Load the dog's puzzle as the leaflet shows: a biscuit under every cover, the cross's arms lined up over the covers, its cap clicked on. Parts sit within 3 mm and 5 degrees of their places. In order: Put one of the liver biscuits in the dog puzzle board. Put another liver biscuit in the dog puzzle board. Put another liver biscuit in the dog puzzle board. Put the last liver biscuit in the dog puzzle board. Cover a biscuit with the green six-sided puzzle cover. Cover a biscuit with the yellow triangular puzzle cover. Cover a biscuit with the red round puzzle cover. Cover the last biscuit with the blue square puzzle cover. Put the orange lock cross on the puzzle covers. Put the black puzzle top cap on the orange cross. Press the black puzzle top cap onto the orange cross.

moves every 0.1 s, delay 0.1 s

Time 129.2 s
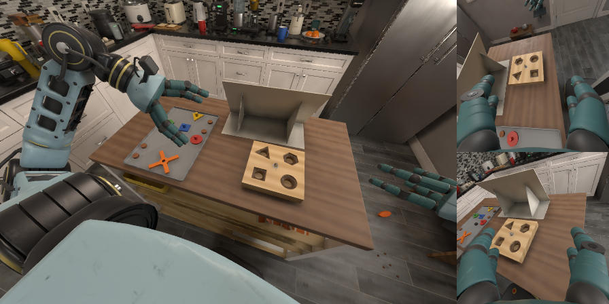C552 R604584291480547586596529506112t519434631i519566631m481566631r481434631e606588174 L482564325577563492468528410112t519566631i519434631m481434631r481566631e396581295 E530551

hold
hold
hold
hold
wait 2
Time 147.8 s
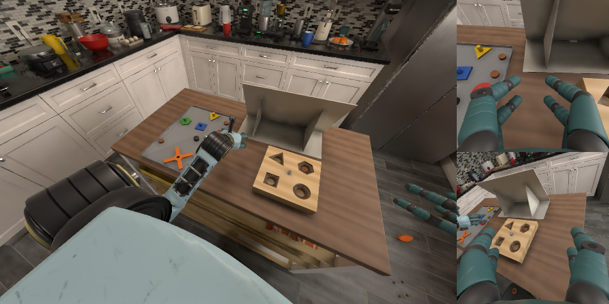C552 R608584282487547587596529499112t519434631i519566631m481566631r481434631e600588166 L505620366527559576595499467036t519526631i519474631m481474631r481526631e442623276 E535551

L434503516500478501500e490499489
L434503515500478501500e491498492
L434503515500478501500e492498494
L433504514500478501500e495499494
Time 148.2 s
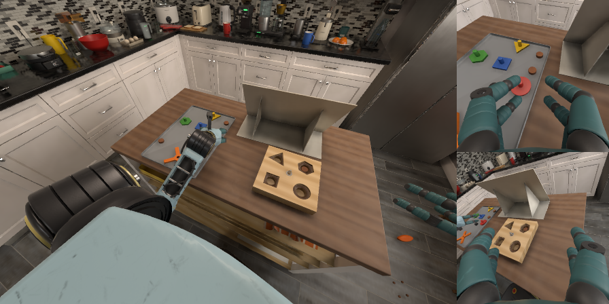C552 R608584282487547587596529499112t519434631i519566631m481566631r481434631e600588166 L482621372507559581600500492036t519526631i519474631m481474631r481526631e438623272 E535551

L433505513500478500500e497500496
L433505512500478500500e498500498
L433505511500478501500e498500500
L433505511500478501500e499499503
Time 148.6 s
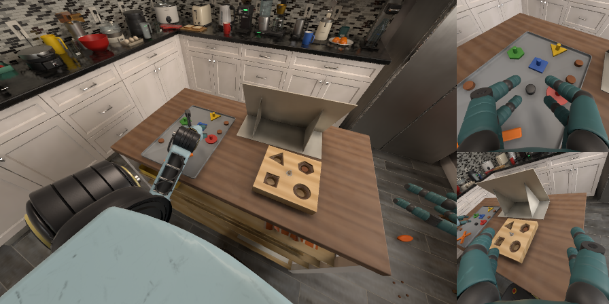C552 R608584282487547587596529499112t519434631i519566631m481566631r481434631e600588166 L459622376486559580598499518036t519526631i519474631m481474631r481526631e437622270 E535551

L433506511500478501500e499500507
L434506511500478501500e499500510
L434506511501479501500e499499513
L438507510501480501500e499498514
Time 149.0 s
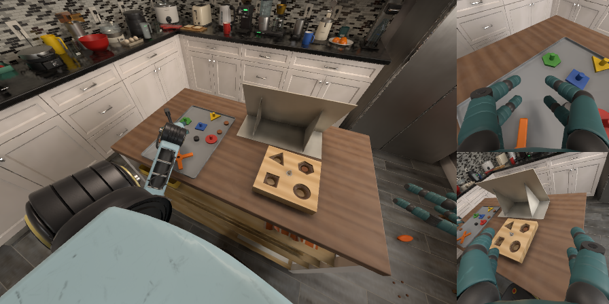C552 R608584282487547587596529499112t519434631i519566631m481566631r481434631e601588166 L436624380466559573591500542036t519526631i519474631m481474631r481526631e436622272 E535551

L445510509500482501500e499498514
L460514506500487500500e500499509
L476516503500492500500e501500503
L489513501
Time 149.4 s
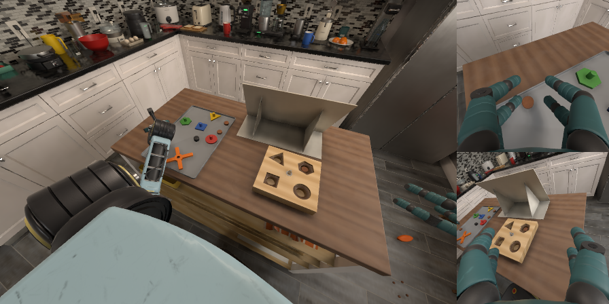C552 R608584282487547587596529499112t519434631i519566631m481566631r481434631e601588165 L416628383451559565580500560036t519526631i519474631m481474631r481526631e436621276 E535551

hold
hold
hold
hold
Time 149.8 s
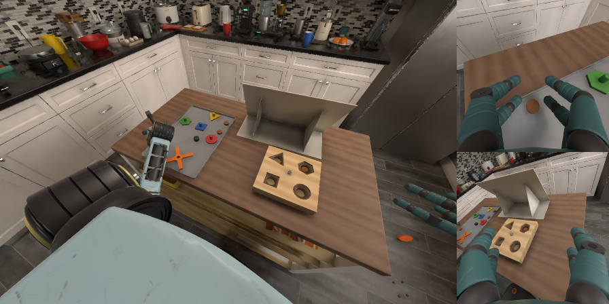C552 R608584282487547587596529499112t519434631i519566631m481566631r481434631e601588166 L414631384449558563578500563036t519526631i519474631m481474631r481526631e436621276 E535551

hold
L500500499
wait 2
L500509498
L501518498500499500500
L501524498
L500521499
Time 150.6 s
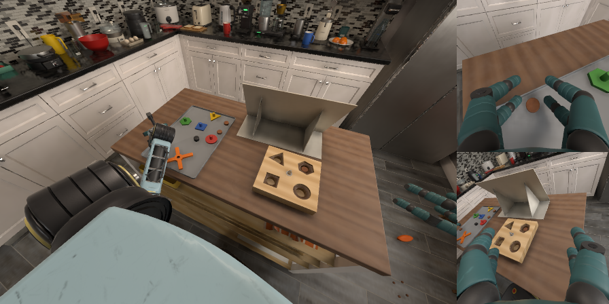C552 R608584282487547587596529499112t519434631i519566631m481566631r481434631e601588166 L414634383449559563578500563036t519526631i519474631m481474631r481526631e437622275 E535551

L500514499
hold
hold
L499500499
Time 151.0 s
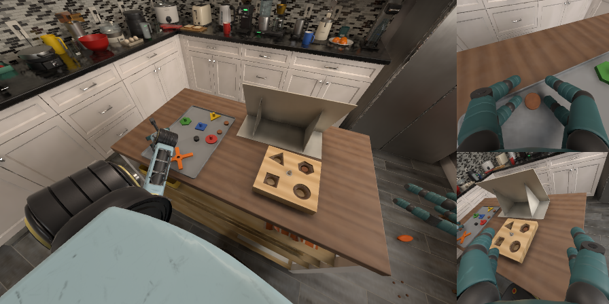C552 R608584282487547587596529499112t519434631i519566631m481566631r481434631e601588165 L414639383448558563577500563036t519526631i519474631m481474631r481526631e438622274 E535551

hold
Lt500495500i500505500m500505500r500495500
hold
Li500505500m500505500
Lt500496500i500504500m500504500r500495500
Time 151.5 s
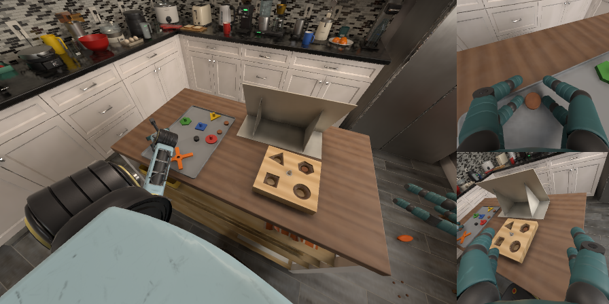C552 R608584282487547587596529499112t519434631i519566631m481566631r481434631e601588166 L414639383449559563577500563028t519522631i519478631m481478631r481523631e438622274 E535551

Lt500497499i500506498m500506498r500495498
Lt500492498i500512496m500513496r500488496
L500498499t500489496i500518493m500519493r500482493
L500488499t500490496r500482493e495499503
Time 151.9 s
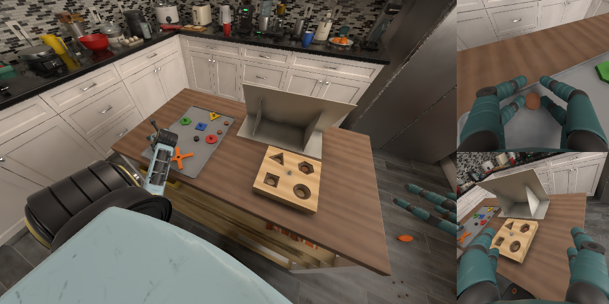C552 R608584282487547587596529499112t519434631i519566631m481566631r481434631e601588166 L414640383449559563577500563014t519516630i519486629m481481631r481519630e438622274 E535551

L503477499500502500500t500505502i500493503m500500501r500499501
L515470497500506500500i500487505m500499501
L531470495500511500500
L547477493500516500500e498500493
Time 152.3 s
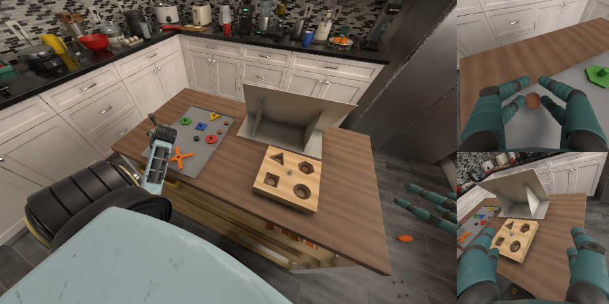C552 R608584282487547587596529499112t519434631i519566631m481566631r481434631e601588165 L417632383451559565580500560016t519517630i519485630m481480632r481520631e437622274 E535551

L557484492500520500500e497500490
L561489492500522500500m500502499e497500490
L562491492500523499500r500497500e499500492
L563491491500523499500m500503499e499499495
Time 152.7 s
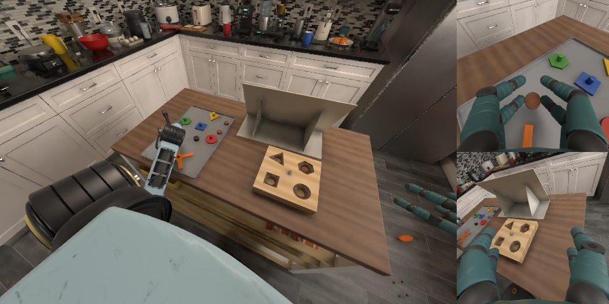C552 R608584282487547587596529499112t519434631i519566631m481566631r481434631e601588166 L437626381467558574592501540021t519519631i519482631m481480632r481520632e436622272 E535551

L563492491500523499500e499499498
L563492490500523499500r500497499e499499501
L563492489500523499500m500503499e499500504
L563493488500523499500m500504499r500496498e500500506
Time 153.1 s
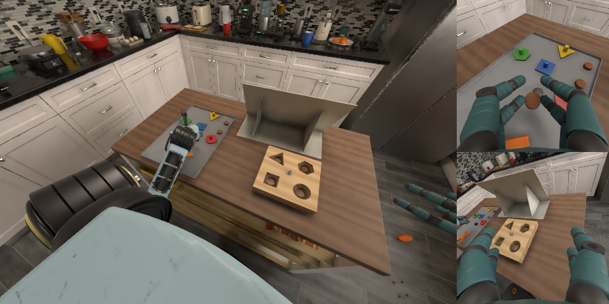C552 R608584282487547587596529499112t519434631i519566631m481566631r481434631e601588166 L460623378488559580599500514021t519519631i519481631m481480631r481520632e436622271 E535551

L563494487500523500500e501500509
L563495487500523499500e502500510
L562495486500524499500e504500512
L562496484499524499500e505500513
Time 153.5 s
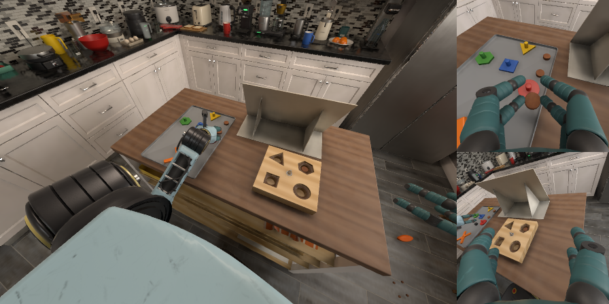C552 R608584282487547587596529499112t519434631i519566631m481566631r481434631e601588166 L483621374510559580599501487021t519519631i519481631m481480631r481519631e437622273 E535551

L562496483499524499500m500505499r500496499e506500515
L562498482500523499500e508499516
L561498481500523499500e509500517
L561499480500523499500m500505499e511500518
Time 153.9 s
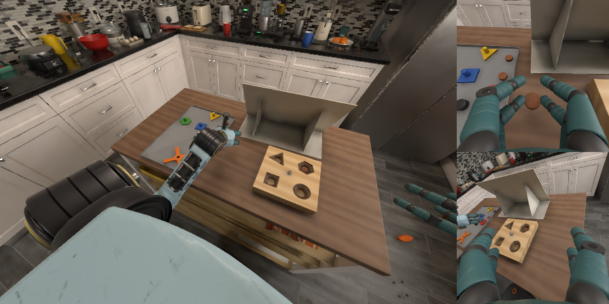C552 R608584282487547587596529499112t519434631i519566631m481566631r481434631e600588166 L505620368532559574592500461021t519519631i519481631m481480631r481520631e439622278 E535551

L561500479500524499500
L561501479500524499500r500495499
L560501478500524499500m500506498
L560500478499523500500
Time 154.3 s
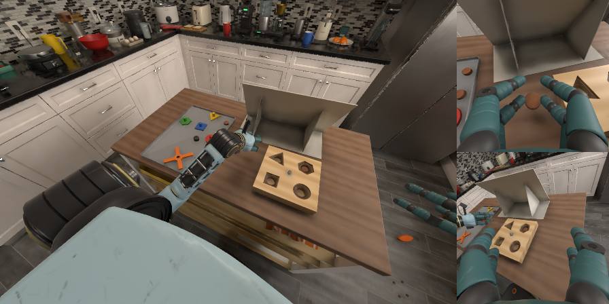C552 R608584282487547587596529498112t519434631i519566631m481566631r481434631e600588166 L527620361551559563578500437021t519519631i519481631m481480631r481520631e444622284 E535551

L559501478499523500500
L556503479500522499500e522494521
L549507482500520499500r500494498
L534512487500514499500
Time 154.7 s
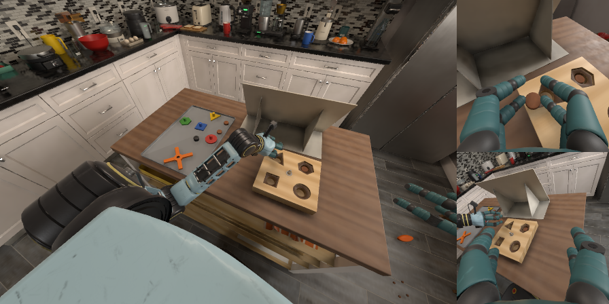C552 R608584282487547587596529498112t519434631i519566631m481566631r481434631e600588166 L548621353565559547559501419021t519519631i519481631m481481631r481520632e452621291 E535551

L519515492499508499500
L508511496499504499500
L502506499r500493498
hold
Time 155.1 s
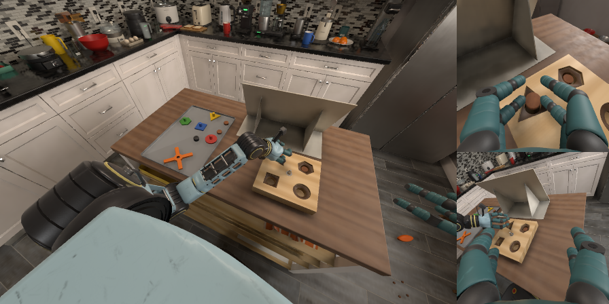C552 R608584282487547587596529499112t519434631i519566631m481566631r481434631e600588165 L556625351570559540550500414021t519519631i519481631m481481631r481520631e455620293 E535551

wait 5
L498499500m500506498
Lr500492497
hold
hold
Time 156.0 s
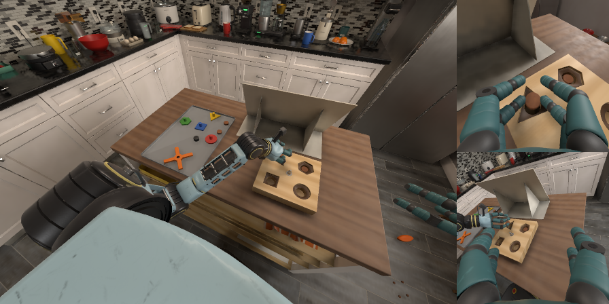C552 R608584282487547587596529499112t519434631i519566631m481566631r481434631e600588165 L556625351570559540550499413021t519519631i519481631m481481631r481519631e455620293 E535551

hold
L499505500501500500500m500507498r500493498
L499510500
L498513500m500508498
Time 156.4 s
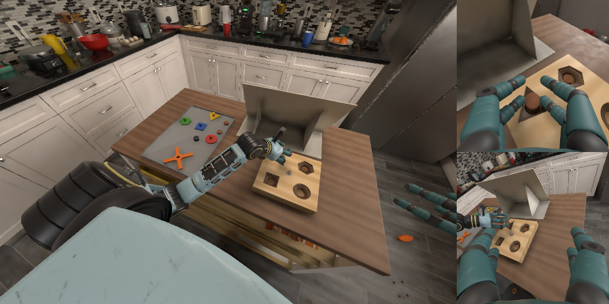C552 R608584282487547587596529499112t519434631i519566631m481566631r481434631e600588165 L556626351570559540550500413021t519519631i519481631m481480631r481519631e455620293 E535551

L498511499
L499507499
L499503500
Lm500508498
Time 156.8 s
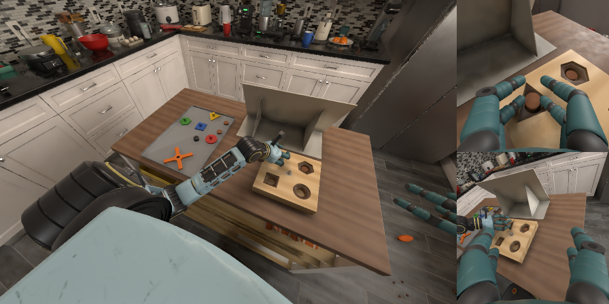C552 R608584282487547587596529499112t519434631i519566631m481566631r481434631e600588165 L555630351570559540550500413021t519519631i519481631m481480631r481519631e454621292 E535551

hold
Lm500509498
Lr500493499
L500499499
hold
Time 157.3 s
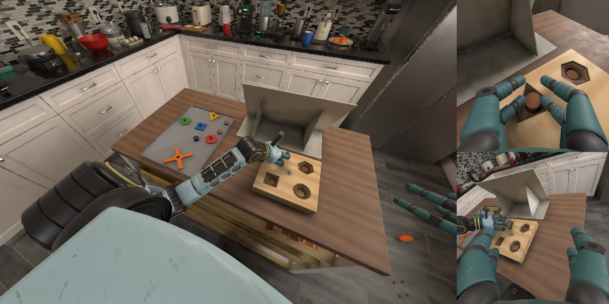C552 R608584282487547587596529499112t519434631i519566631m481566631r481434631e600588165 L555630351570559540550500413021t519519631i519481631m481481631r481520631e454621292 E535551

Lr500492498
hold
Lr500491497
hold
hold
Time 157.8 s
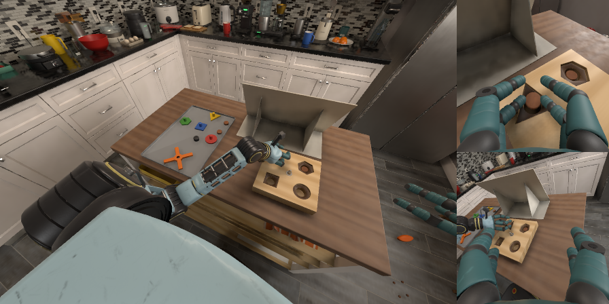C552 R608584282487547587596529499112t519434631i519566631m481566631r481434631e600588165 L556630351570559540550500413021t519519631i519481631m481481631r481520632e454621292 E535551

Lt500507500i500493500m500500498r500499498
Lm500498498r500501498
Lm500497498r500502498
Lm500497499r500502499
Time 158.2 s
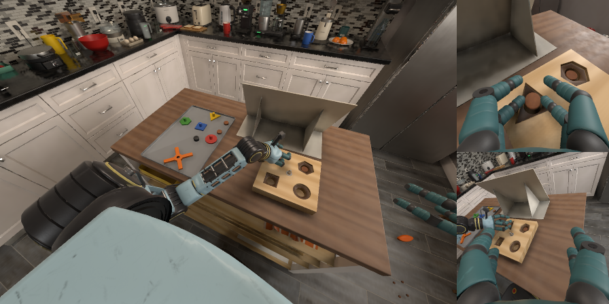C552 R608584282487547587596529499112t519434631i519566631m481566631r481434631e600588165 L556630351570559540550500413032t519525631i519476631m481479630r481521630e454621292 E535551

Lm500497500r500503500
Li500499500m500496501r500504501
Lr500504501
Lr500503501
hold
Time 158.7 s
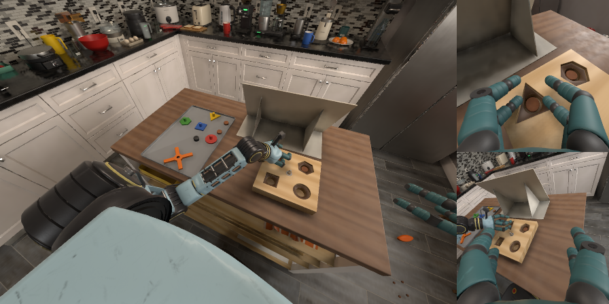C552 R608584282487547587596529499112t519434631i519566631m481566631r481434631e600588165 L556630351570559540550500413036t519526631i519474631m481475631r481525631e454621292 E535551

hold
L499487500
L495476500
L479470502
L460474503500502500500
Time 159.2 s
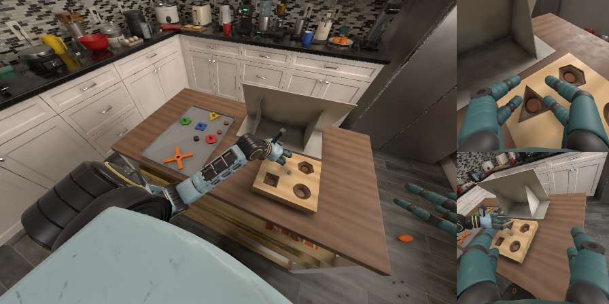C552 R608584282487547587596529499112t519434631i519566631m481566631r481434631e600588165 L555625351570559540550500413036t519526631i519474631m481475631r481526631e455620292 E535551

L443484505e452494502
L435491507500503500500
L433497509500503500500
L433499511500504500500
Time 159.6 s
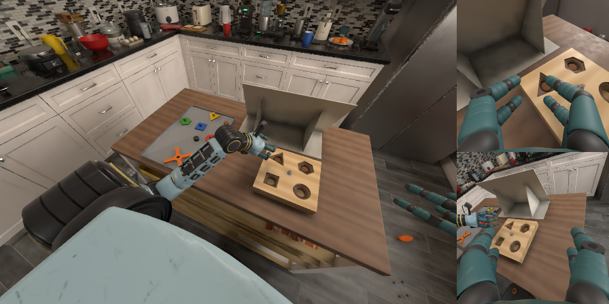C552 R608584282487547587596529499112t519434631i519566631m481566631r481434631e600588165 L536620352571559539548500412036t519526631i519474631m481475631r481526631e441619293 E535551

L435500517500504500500
L438501525500504500500
L444503535500504500500
L449505543500503500500
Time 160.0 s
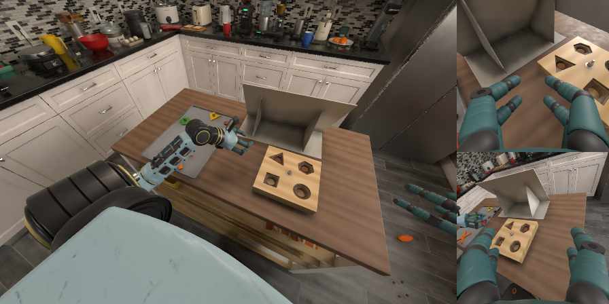C552 R608584282487547587596529499112t519434631i519566631m481566631r481434631e600588166 L514620359573559535543500410036t519526631i519474631m481475631r481526631e422613290 E535551

L457506551500503500500
L463508556500503500500
L469508559501503500500
L472509560501502500500
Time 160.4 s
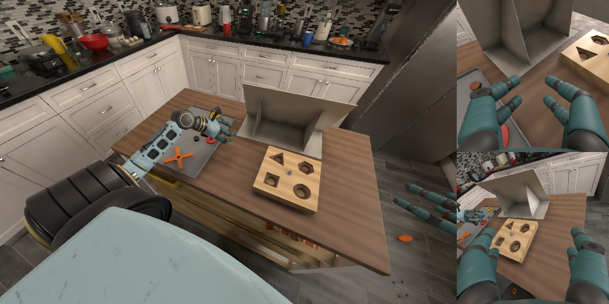C552 R608584282487547587596529499112t519434631i519566631m481566631r481434631e601588166 L500623377575559531539499408036t519526631i519474631m481475631r481526631e417607295 E535551

L475510556501502500500
L478513549
L485516534500501501500
L491518519
